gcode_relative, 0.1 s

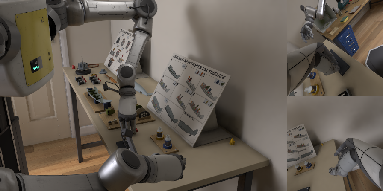R 552 -185 102, -4 82 -57, 100 5 0, 30, tips 13 19 134, 16 83 136, 7 47 80, -11 43 71. L 386 69 46, 0 0 -100, -17 98 0, 0, tips 17 -41 134, 18 -59 135, 7 -47 75, -11 -45 67. Base. Camera 561 -902 597, -10 92 -37, 100 10 -2

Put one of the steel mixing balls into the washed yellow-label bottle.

T1 G91 G1 X0.0 Y0.0 Z0.0 A0.0 B0.0 C0.0 S29.9
T2 G91 G1 X10.7 Y4.8 Z2.9 A0.1 B0.0 C2.4 S0.0
